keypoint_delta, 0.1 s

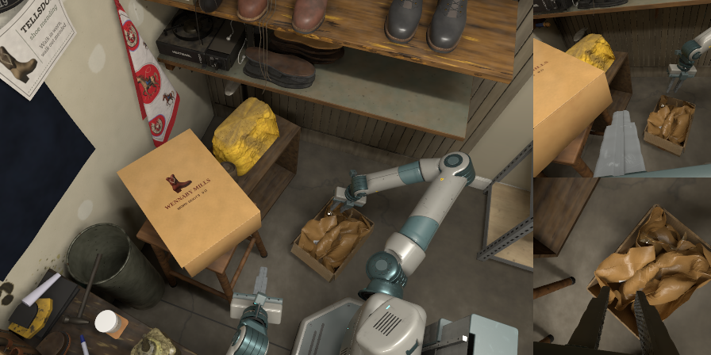R 285 1568 721, -21 97 8, 96 22 -15, 35. L -32 1103 305, 10 58 81, 99 1 -13, 0. Camera 2000, -2 87 49, 100 2 0

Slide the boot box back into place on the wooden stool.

R497491499496499503496501501 L500500500500500500500500500
